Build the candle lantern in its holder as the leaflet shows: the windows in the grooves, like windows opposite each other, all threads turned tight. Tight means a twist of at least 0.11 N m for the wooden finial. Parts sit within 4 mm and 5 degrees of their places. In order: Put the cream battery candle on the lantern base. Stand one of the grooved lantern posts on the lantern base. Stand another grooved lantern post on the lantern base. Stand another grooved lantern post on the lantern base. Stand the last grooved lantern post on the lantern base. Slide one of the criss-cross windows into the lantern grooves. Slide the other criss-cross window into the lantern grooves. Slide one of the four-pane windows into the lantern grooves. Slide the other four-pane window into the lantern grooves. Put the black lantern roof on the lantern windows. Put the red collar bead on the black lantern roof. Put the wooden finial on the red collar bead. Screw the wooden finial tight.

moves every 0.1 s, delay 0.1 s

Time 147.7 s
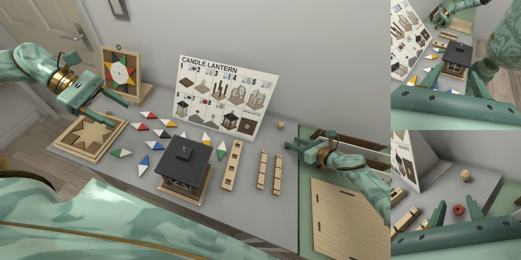C554 R606648345465554577591500542046e608585241 L449583324579558479473501404066e370527277 E521554

R500505500
R500506500
R500505500
R500505500
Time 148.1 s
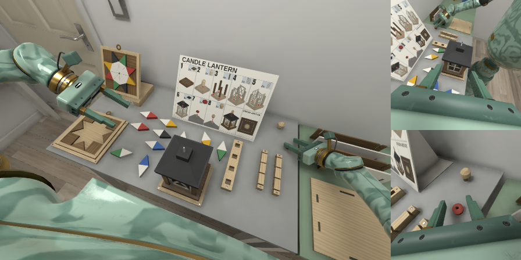C554 R606650345465553577591500542046e606586242 L449583324579558479473501404066e370527277 E521554

R500505500
R500507499
R501499499
hold
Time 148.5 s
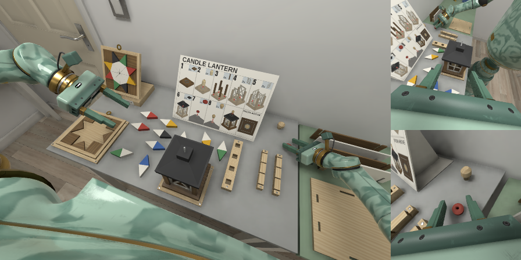C554 R606652346465554577591499542046e605587244 L449583324579557479473501404066e371527278 E521554

hold
hold
hold
hold
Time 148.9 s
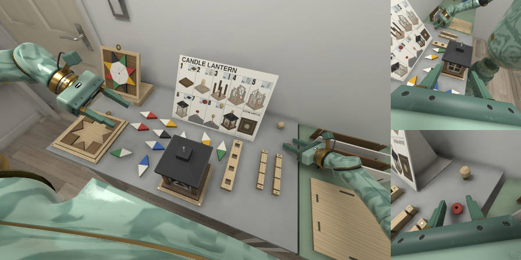C554 R606651346465553577591500542046e605586243 L449583324579558479473501404066e370527278 E521554

R500493499
R500488499
R500490499
hold
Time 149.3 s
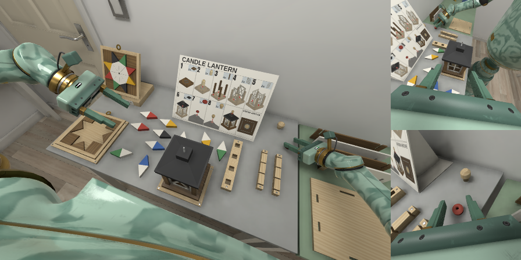C554 R606649345465553577591500542046e607586241 L449583324579558479473501404066e370527277 E521554

hold
hold
R500501500
R500503500
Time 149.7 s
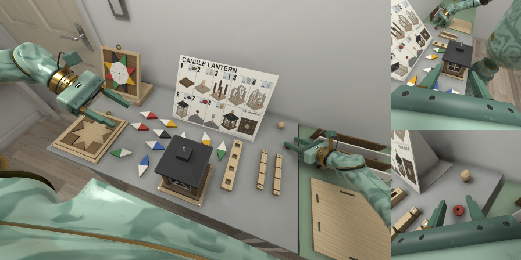C554 R606648345465553577591500542046e608585241 L449583324579558479473501404066e370527277 E521554

R500505500
R500505500
R499505500
R500506500
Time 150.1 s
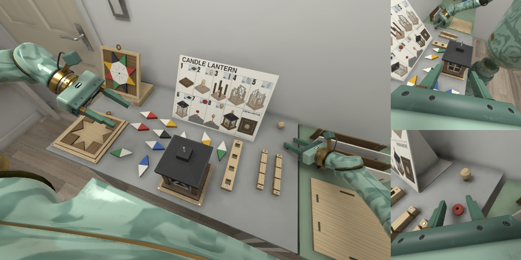C554 R606650345465553577591500542046e606586242 L449583324579558479473501404066e370527277 E521554

R500506500
R501505500
R500507498
R501499499
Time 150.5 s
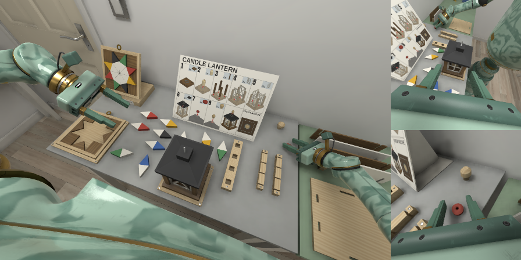C554 R606652346465553577591499542046e605587244 L449583324579557479473501404066e371527278 E521554

hold
hold
hold
hold
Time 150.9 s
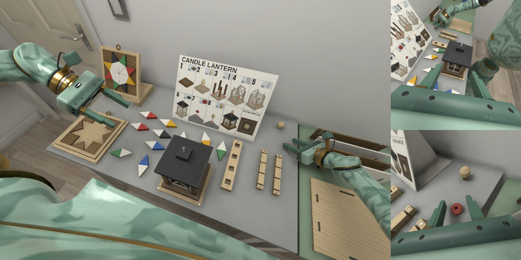C554 R606651346465554577591500542046e605586244 L449583324579558479473501404066e370527278 E521554

hold
R500493498
R500487498
R500489499
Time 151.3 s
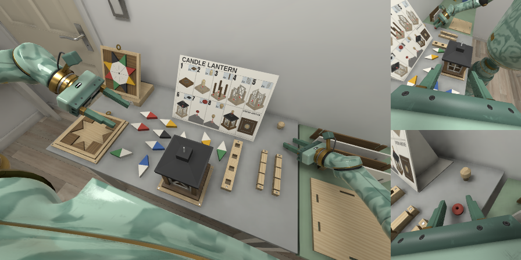C554 R606650345465553577591500542046e606586242 L449583324579558479473501404066e370527277 E521554

hold
hold
hold
R500501500
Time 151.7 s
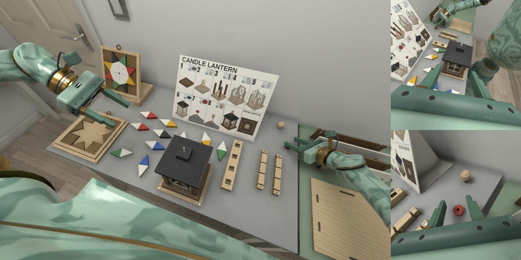C554 R606648345465553577591500542046e608585241 L449583324579558479473501404066e370527277 E521554

R500503500
R500505500
R500505499
R500505499
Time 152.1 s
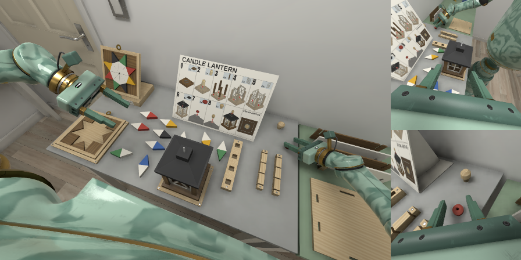C554 R606649345465553577591500542046e607586242 L449583324579558479473501404066e370527277 E521554

R500506499
R500506500
R500506500
R500499499
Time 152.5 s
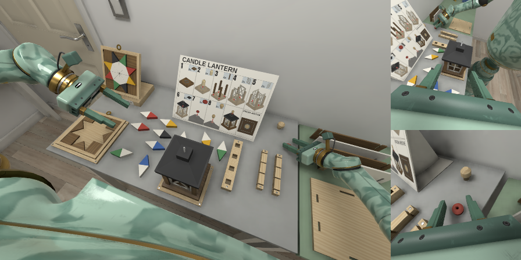C554 R606651346465553577591500542046e605587243 L449583324579558479473501404066e370527278 E521554

hold
hold
hold
hold
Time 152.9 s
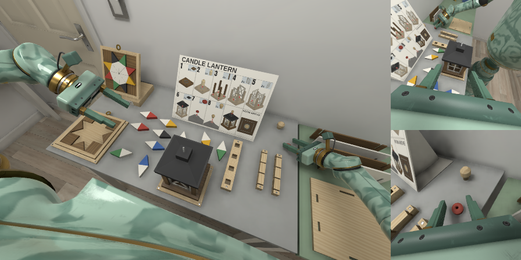C554 R606651346465553577591500542046e605586243 L449583324579558479473501404066e370527278 E521554

hold
R501494499
R501488499
R500490499
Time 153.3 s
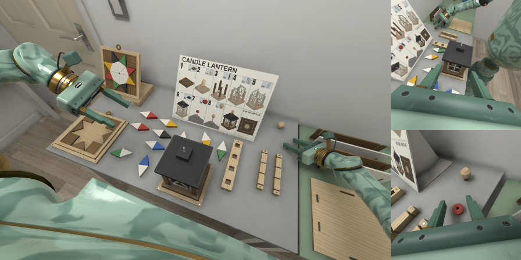C554 R606649345465553577591500541046e606586242 L449583324579558479473501404066e370527277 E521554

hold
hold
hold
R500501500
R500503500
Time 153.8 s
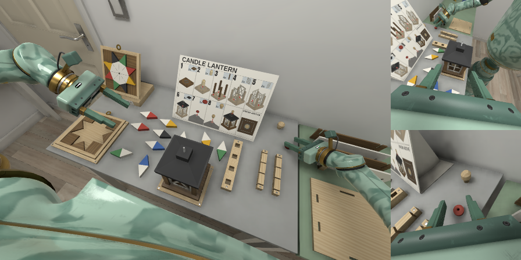C554 R606648345465553577591500542046e608585241 L449583324579558479473501404066e370527277 E521554

R500505500
R500506500500501500500
R500505500
R500505500
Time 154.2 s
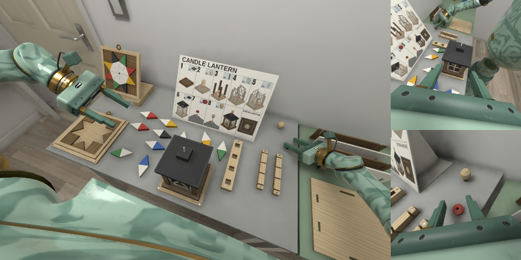C554 R606650345465553577591500541046e606586242 L449583324579558479473501404066e370527277 E521554

R500505500
R500506500
R501508499
R501499499
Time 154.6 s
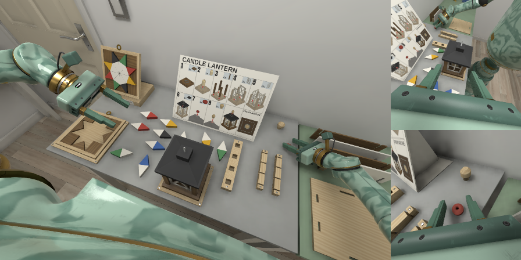C554 R606651346466553577591499541046e605587244 L449583324579558479473501404066e370527278 E521554

R502497497
hold
hold
hold
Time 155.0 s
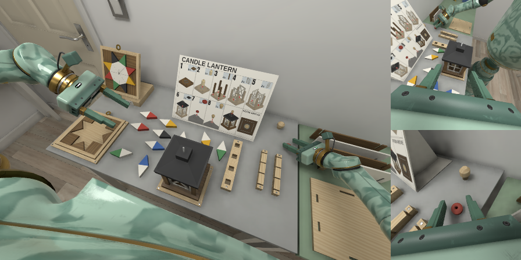C554 R606651346466554577591500541046e605586243 L449583324579558479473501404066e370527277 E521554

hold
hold
R501493499
R500487499
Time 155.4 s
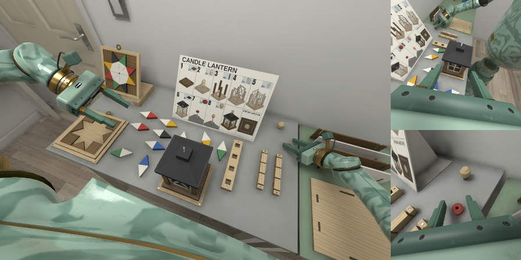C554 R606651346465553577591500541046e605587243 L449583324579558479473501404066e370527277 E521554

R500489499
hold
hold
hold
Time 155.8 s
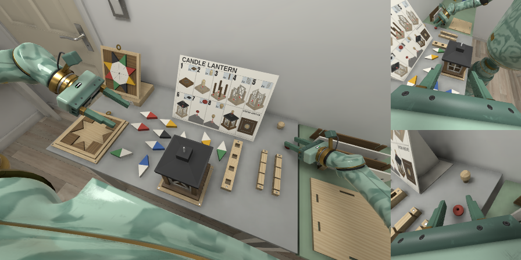C554 R606648345465553577591500541046e608585241 L449583324579558479473501404066e370527278 E521554

R499501500
R499503500
R500505500
R500506500
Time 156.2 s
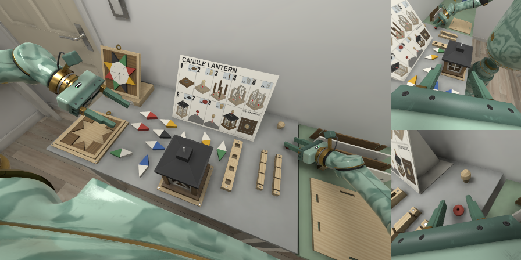C554 R606648346465553577591500541046e607586241 L449583324579558479473501404066e370527278 E521554

R500506499
R499505499500499500500
R500505499
R501505500
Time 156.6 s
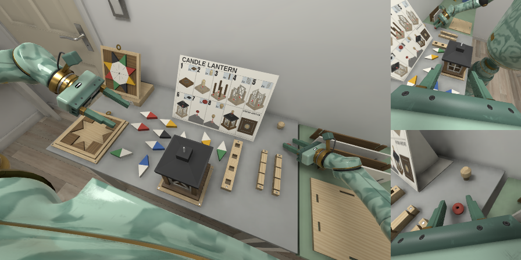C554 R606651345464553577591500542046e606587243 L449583324579558479473501404066e370527278 E521554

R500500500
R501499499
hold
hold
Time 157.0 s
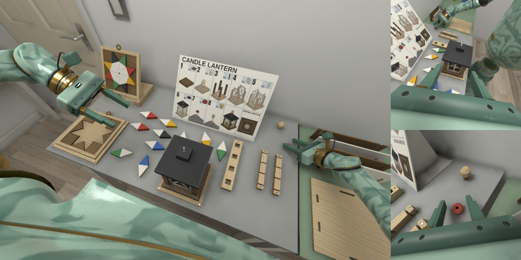C554 R606651346465553577591500542046e605586243 L449583324579558479473501404066e370527277 E521554

hold
hold
R500498500
R500492499
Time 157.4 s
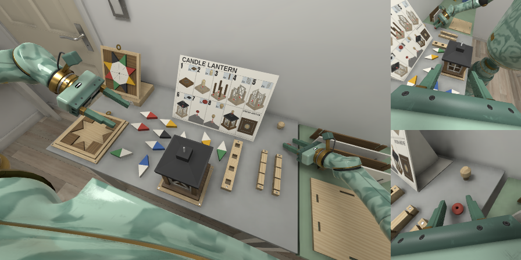C554 R606651345465553577591500542046e605587243 L449583324579558479473501404066e370527277 E521554

R500487499
R500490499
hold
hold
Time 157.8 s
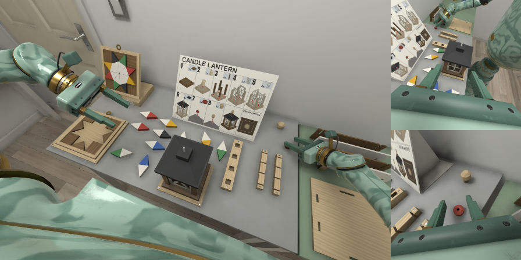C554 R606647345465553577591500542046e608585241 L449583324579558479473501404066e370527278 E521554

hold
R500498501505506500500
R501496502510512500500
R501496501511516499500
R502495501510517499500
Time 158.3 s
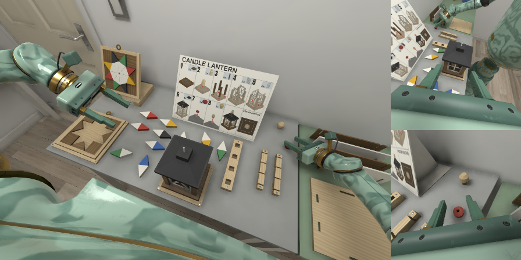C554 R606647346471547583594497534046e607588237 L449583324579558479473501404066e370527277 E521554

R502495500508518499500
R502495500506518499500
R501495500503519500500
R501496499500518501500
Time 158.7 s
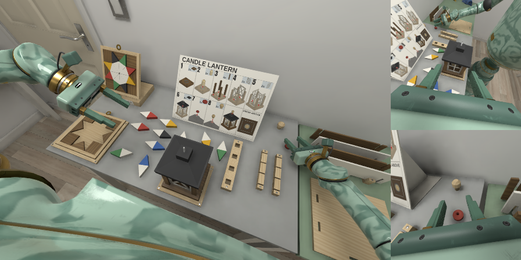C554 R607645346495538593599493508046e604593230 L449583324579558479473501404066e370527277 E521554

R502499497495517502500
R501502496489515504500
R500503496485511505500
R500503496482507506500
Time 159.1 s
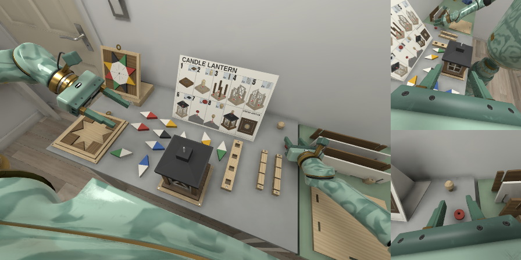C554 R607644346516543589599497484046e611586234 L449583324579558479473501404066e370527277 E521554

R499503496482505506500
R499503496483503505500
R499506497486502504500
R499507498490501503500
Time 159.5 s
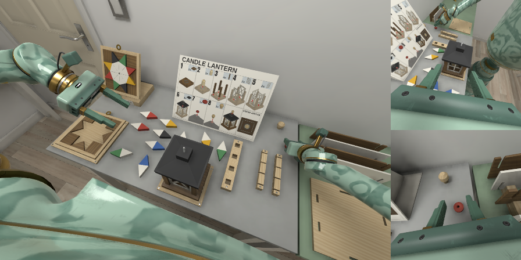C554 R607646344518565574597500476046e615576242 L449583324579558479473501404066e370527277 E521554

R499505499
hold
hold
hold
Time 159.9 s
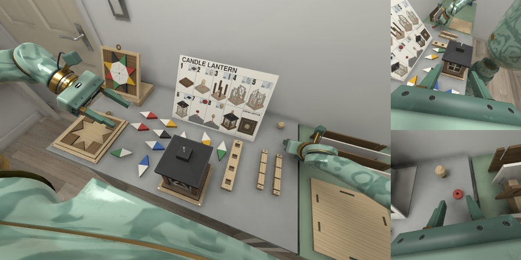C554 R607648343517572568597500475046e615573245 L449583324579558479473501404066e370527277 E521554

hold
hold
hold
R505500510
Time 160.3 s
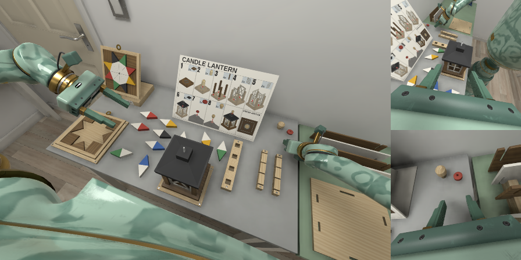C554 R607648343517572568597500475046e615573245 L449583324579558479473501404066e370527277 E521554

R510500521499500500500
R513500527
R513499527
R512499523
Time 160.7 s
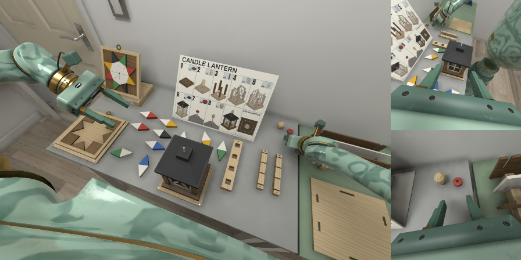C554 R610648351517572567597500475046e612572252 L449583324579558479473501404066e370527277 E521554

R510499517
R505499510
hold
hold
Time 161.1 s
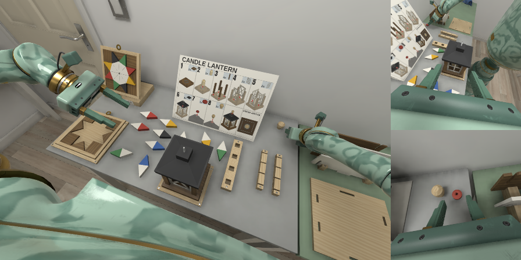C554 R614648358517572567597500475046e606570260 L449583324579558479473501404066e370527277 E521554

hold
hold
hold
R500500499
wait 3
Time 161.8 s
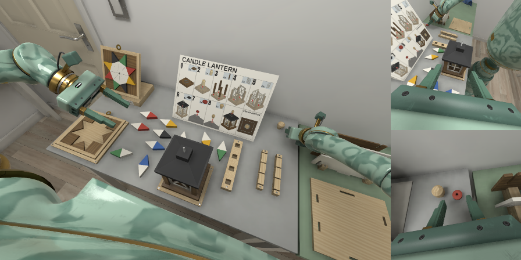C554 R614648358517572567597500475046e606570260 L449583324579558479473501404066e370527277 E521554

R499489495
R498477489
R497465484
R495458481
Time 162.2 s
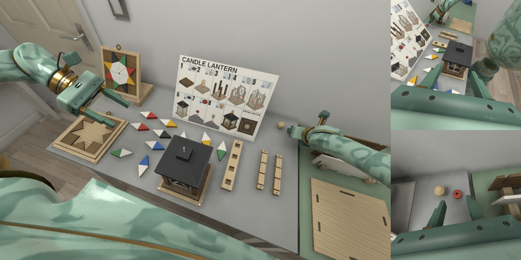C554 R613642355517572567597500475046e610568257 L449583324579558479473501404066e370527277 E521554

R494456481
R495459483
R496464485
R496470487
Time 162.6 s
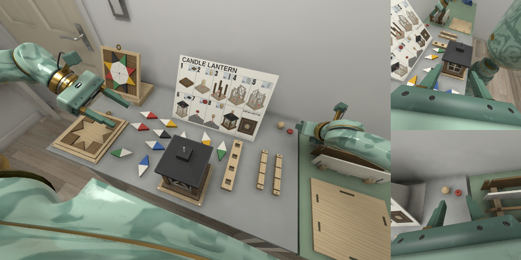C554 R611624348518572567597500475046e621560247 L449583324579557479473501404066e370527277 E521554

R497482490
R498493493
hold
R499500499
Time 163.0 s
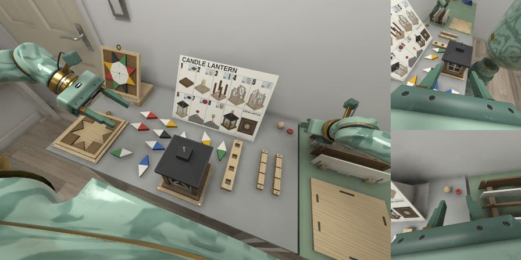C554 R610618344517572567597500475046e625556243 L449583324579558479473501404066e370527278 E521554

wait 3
B500500501
B499496510
B496489527
B494482544
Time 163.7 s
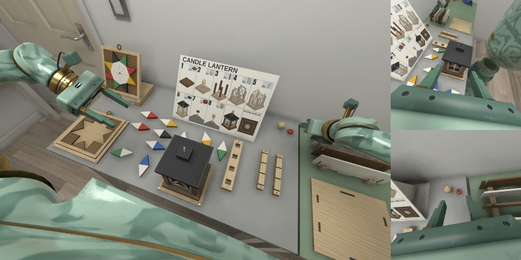C554 R610618344517572567597500475046e625556242 L449583324579558478473501404066e370527277 E521554

B493477556
B493475562
B493476559
B494479551
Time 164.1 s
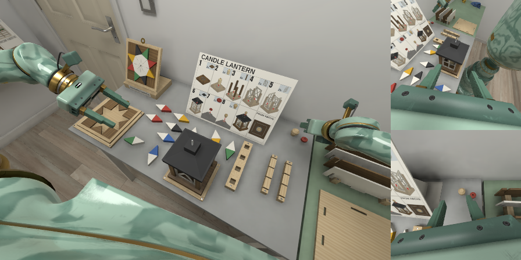C554 R610618344517572567597500475046e625556243 L449583325579558479473501404066e370527278 E521554

B495485536
B498493517
hold
R499500501
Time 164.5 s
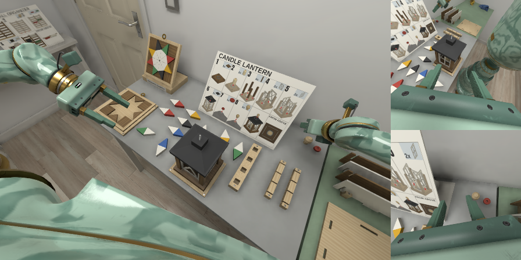C554 R610618344517572567597500475046e625556243 L449583325579558479473501404066e370527278 E521554

hold
hold
hold
hold
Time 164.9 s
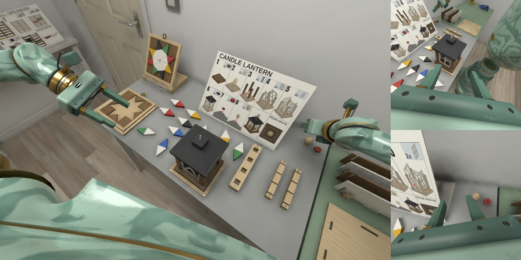C554 R610618344517572567597500475046e625556243 L449583324579558479473501404066e370527278 E521554

hold
hold
hold
R510509498502504499500 L510497508
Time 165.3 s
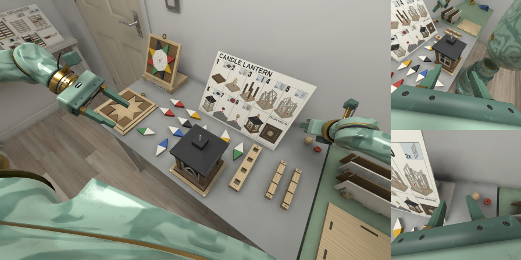C554 R610618344517572567597500475046e625556243 L449583324579558479473501404066e370527278 E521554

R521519497505508498500 L520495517500501500500
R532529496507511497500 L526494522
R538534495508514496500 L525495522
R539534494509515495500 L519501517500500500500
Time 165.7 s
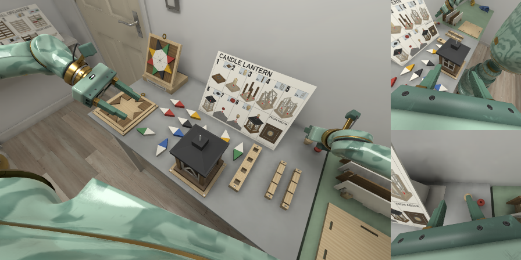C554 R620627342528567569593499463046e624561241 L457581331579558477472500404066e372532284 E521554

R538533493509514495500 L512507510
R533529493508512496500 L506506504500500500500
R529526494507511497500 L502502501
R520522496505508498500
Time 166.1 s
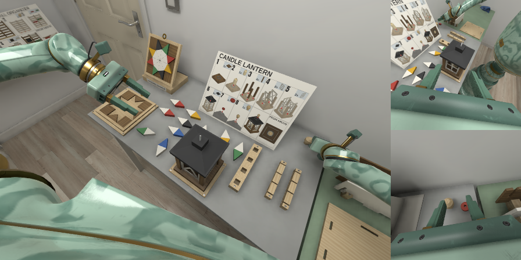C554 R635641340545556569584500446046e619573239 L462583335578558477471500404066e376537291 E521554

R510519497503504498500
R504512498501502499500
hold
hold
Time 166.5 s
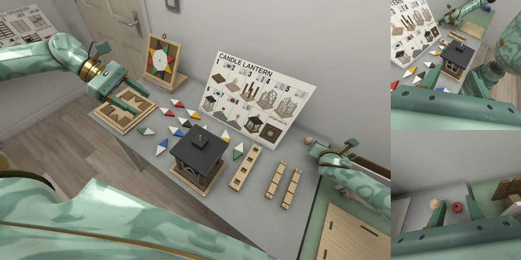C554 R640648339550553568581500441046e614579241 L462583335578558477472500404066e376537291 E521554

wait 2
R500499500
R500499501 L499500499
hold
R500499500
hold
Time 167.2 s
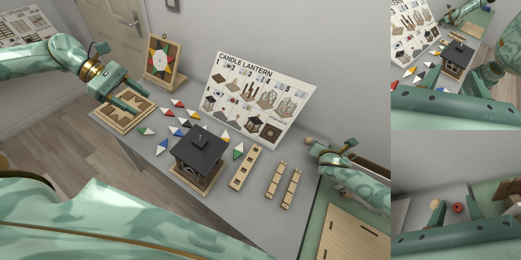C554 R640648339550553568581500441046e614579241 L462583335578558477472500404066e375537291 E521554

L500500500
R500500500
R501502501
R501504502
R501504502
R501505501
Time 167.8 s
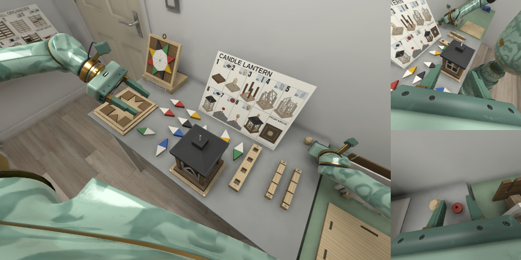C554 R640649340550553568581500441046e613579242 L462583335578558477472500404066e376537291 E521554

R500505502
R500505502
R500504501501500499500
R501505500
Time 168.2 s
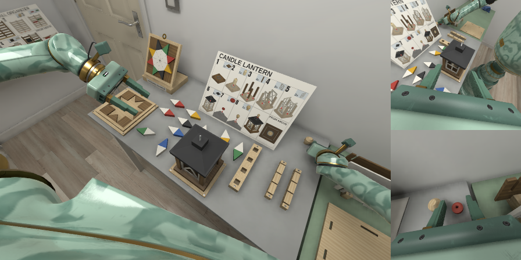C554 R640651341550553568581500441046e611580244 L462583335578558477472500404066e376537291 E521554

R500505500500500500500
R500505500
R500505500
R500504500
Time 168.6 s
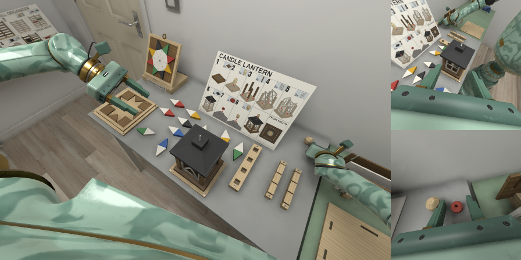C554 R640653341550553569581500441046e609582245 L462583335578558477472500404066e376537291 E521554

hold
hold
hold
R501499499500500500460
